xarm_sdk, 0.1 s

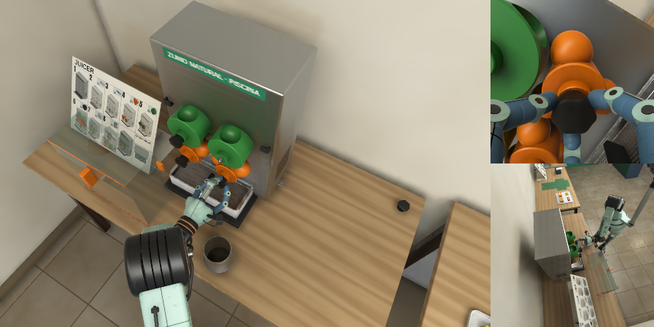R 590 66 201, 92 -40 0, 2 6 -100, 33, tips 0 -24 145, 23 13 146, -21 12 145. Base. Camera 105 -58 1095, 53 5 -84, 12 -99 2
arm.set_servo_cartesian([589.6, 66.0, 201.0, -90.1, 3.8, -113.7])
arm.set_gripper_position(197)
arm.move_thumb(0.0, -23.7, 144.9)
arm.move_index(22.5, 12.9, 145.6)
arm.move_middle(-20.6, 11.9, 144.9)
base.move(0.0, 0.0, 0.0)

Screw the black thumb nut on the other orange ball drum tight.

arm.set_servo_cartesian([587.3, 66.1, 202.1, -89.7, 3.2, -114.2])
arm.set_gripper_position(107)
arm.move_thumb(0.0, -11.7, 139.9)
arm.move_index(5.5, 1.9, 137.6)
arm.move_middle(-4.6, 3.9, 137.9)
